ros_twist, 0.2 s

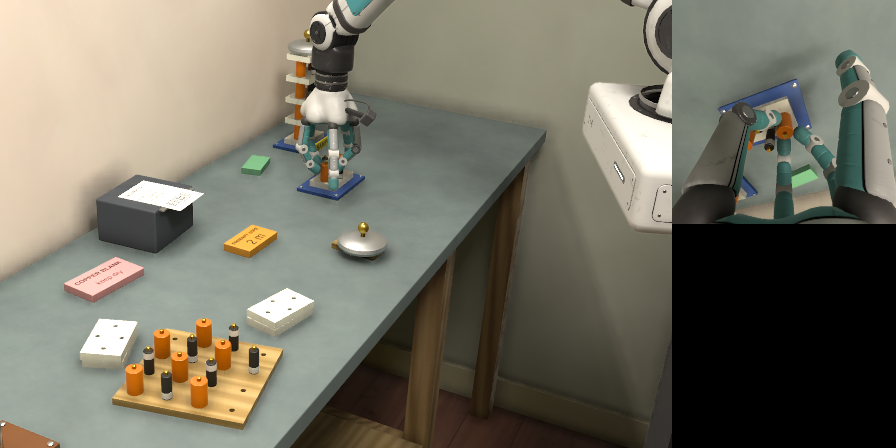R 543 -452 50, 1 3 -100, 100 -10 0, 23, tips 0 -19 145, 89 -29 146, 12 16 146, -11 15 145, -89 -29 145. Camera 437 1116 673, 5 -90 -43, -100 -8 5

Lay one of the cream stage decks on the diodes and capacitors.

twist: {linear: {x: 0.000, y: 0.001, z: 0.039}, angular: {x: 0.00, y: 0.00, z: 0.00}}
gripper: {position: 0.025}
thumb: {thumb_x: 0.000, thumb_y: -0.011, thumb_z: 0.004}
index: {index_x: 0.065, index_y: -0.020, index_z: -0.040}
middle: {middle_x: 0.000, middle_y: 0.000, middle_z: 0.000}
ring: {ring_x: -0.003, ring_y: 0.007, ring_z: 0.005}
little: {little_x: -0.071, little_y: -0.025, little_z: -0.045}
